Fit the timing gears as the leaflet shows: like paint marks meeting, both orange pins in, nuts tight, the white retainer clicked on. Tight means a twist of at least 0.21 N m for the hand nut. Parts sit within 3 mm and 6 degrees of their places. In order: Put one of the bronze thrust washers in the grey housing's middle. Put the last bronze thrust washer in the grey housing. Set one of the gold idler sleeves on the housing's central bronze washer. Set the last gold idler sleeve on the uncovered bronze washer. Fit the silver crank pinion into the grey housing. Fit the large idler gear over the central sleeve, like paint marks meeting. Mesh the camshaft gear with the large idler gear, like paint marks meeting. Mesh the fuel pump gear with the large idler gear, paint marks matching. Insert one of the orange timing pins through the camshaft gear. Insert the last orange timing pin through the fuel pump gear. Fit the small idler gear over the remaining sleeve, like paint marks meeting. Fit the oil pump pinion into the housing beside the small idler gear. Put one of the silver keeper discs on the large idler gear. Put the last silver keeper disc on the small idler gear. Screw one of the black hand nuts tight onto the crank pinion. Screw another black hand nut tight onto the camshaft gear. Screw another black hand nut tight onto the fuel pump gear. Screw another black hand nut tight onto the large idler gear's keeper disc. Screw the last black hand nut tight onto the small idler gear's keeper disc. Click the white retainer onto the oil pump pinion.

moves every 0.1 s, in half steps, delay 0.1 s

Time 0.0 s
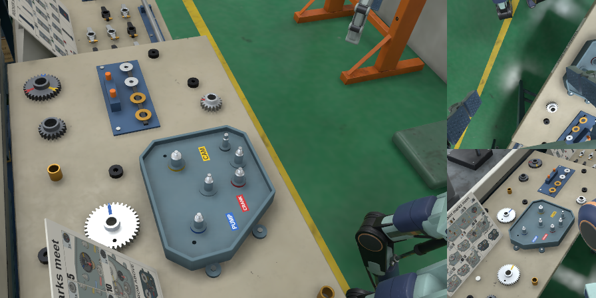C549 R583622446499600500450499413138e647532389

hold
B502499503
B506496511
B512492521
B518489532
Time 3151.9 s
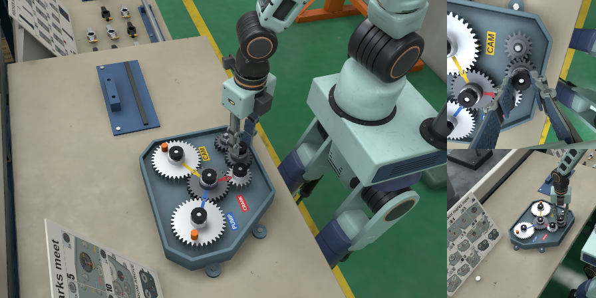C549 R524679410500600500572500570032e570535416

hold
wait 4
R500500500500500500514
R500500500500500500509
hold
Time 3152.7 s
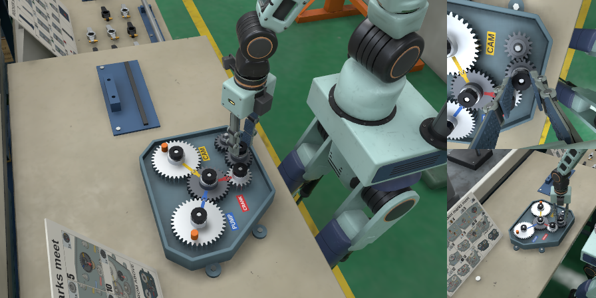C549 R524679410500600500572500570035e570535416

hold
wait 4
R500500500500500500478
hold
hold
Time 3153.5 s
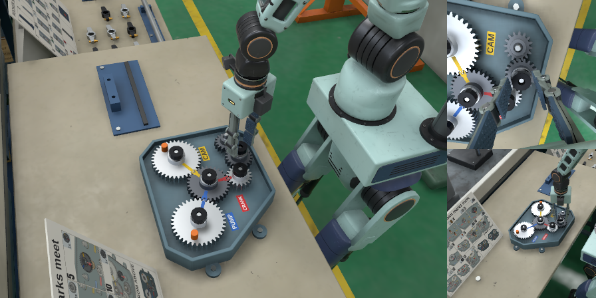C549 R524679410500600500572500570039e570535416

hold
hold
hold
hold
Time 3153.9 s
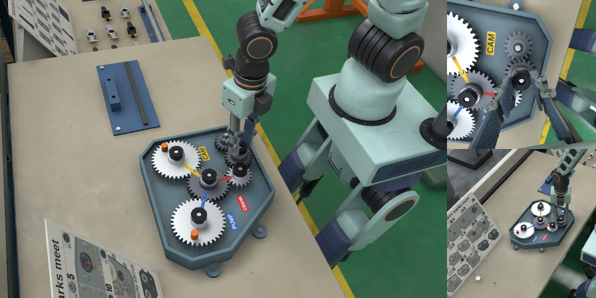C549 R524679410500600500572500570031e570535416

hold
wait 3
R500500500500500500515
R500500500500500500509
hold
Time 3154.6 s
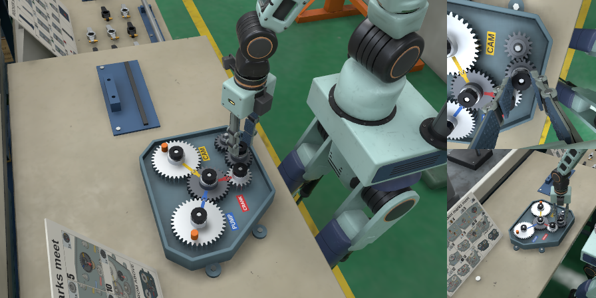C549 R524679410500600500572500570037e570535416

hold
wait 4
R500500500500500500478
hold
hold
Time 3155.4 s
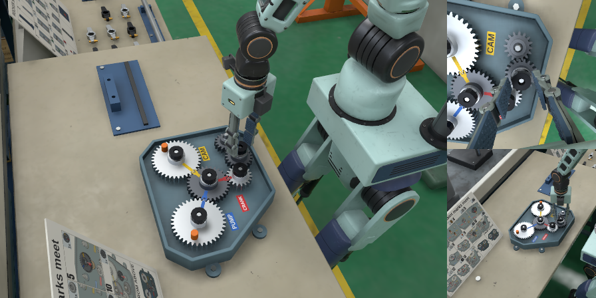C549 R524679410500600500572500570038e570535416

hold
hold
hold
hold
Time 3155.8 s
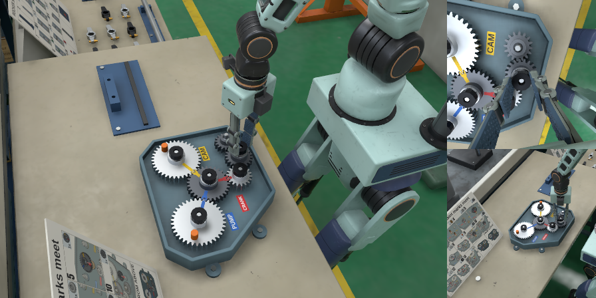C549 R524679410500600500572500570031e570535416

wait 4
R500500500500500500514
R500500500500500500509
hold
hold
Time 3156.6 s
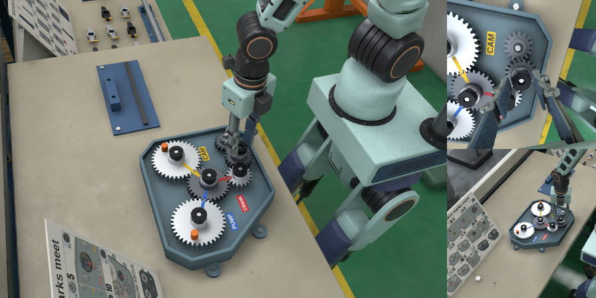C549 R524679410500600500572500570041e570535416

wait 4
R500500500500500500478
hold
hold
hold
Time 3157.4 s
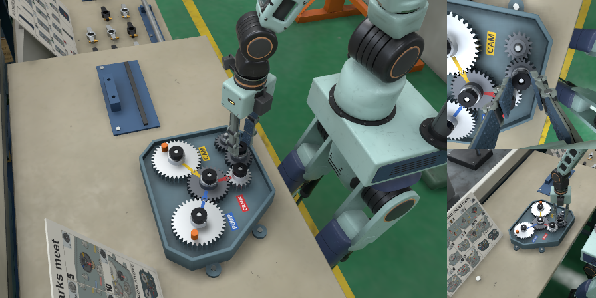C549 R524679410500600500572500570032e570535416

hold
hold
hold
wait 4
R500500500500500500514
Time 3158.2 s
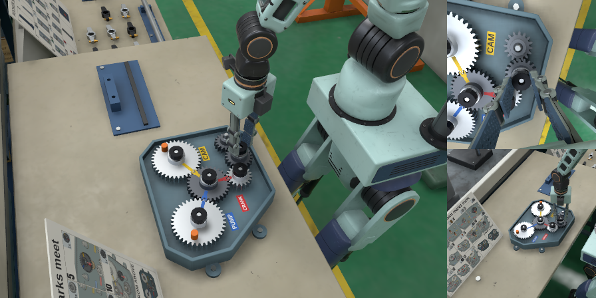C549 R524679410500600500572500570031e570535416

R500500500500500500509
hold
hold
hold
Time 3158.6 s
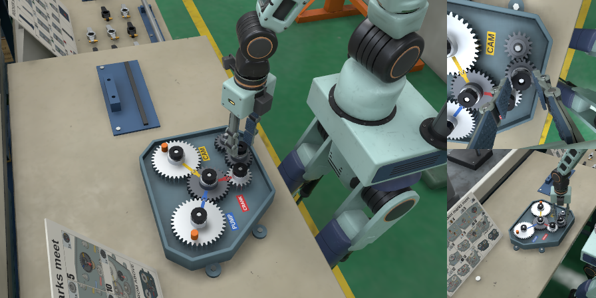C549 R524679410500600500572500570040e570535416

hold
hold
hold
R500500500500500500478
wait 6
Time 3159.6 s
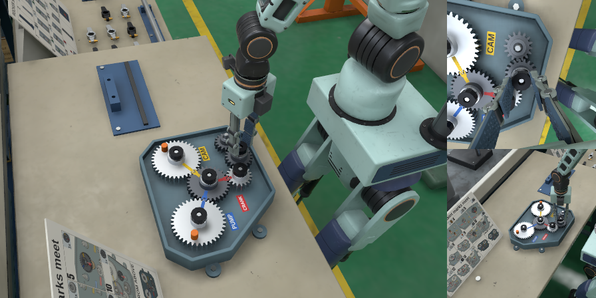C549 R524679410500600500572500570032e570535416

hold
hold
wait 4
R500500500500500500514
R500500500500500500509
